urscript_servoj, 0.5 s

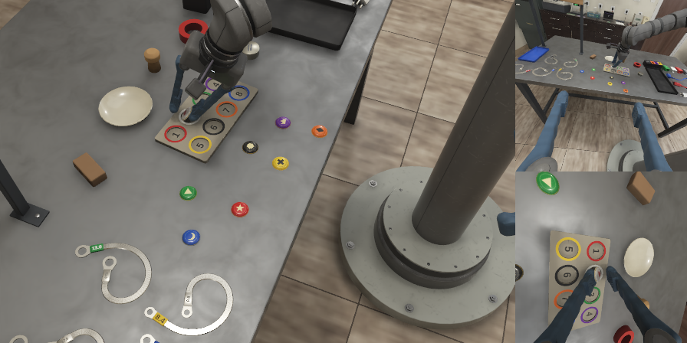R joints 69 43 -96 92 76 -91 46, 591 -323 34, 28 -32 -91, 59 -69 42, 21. L joints 35 83 -59 131 116 -21 140, 430 184 232, 41 -79 -46, -88 -47 1, 124. Camera 920 271 776, -37 -44 -82, -77 63 1
servoj([1.2097, 0.7569, -1.6830, 1.5981, 1.3184, -1.5942, 0.7956]) # right
rq_move(211) # right
servoj([0.6160, 1.4499, -1.0369, 2.2865, 2.0294, -0.3742, 2.4364]) # left
rq_move(0) # left

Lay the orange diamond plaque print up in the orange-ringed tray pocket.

servoj([1.2040, 0.7526, -1.6870, 1.6111, 1.3133, -1.6020, 0.8176]) # right
rq_move(202) # right
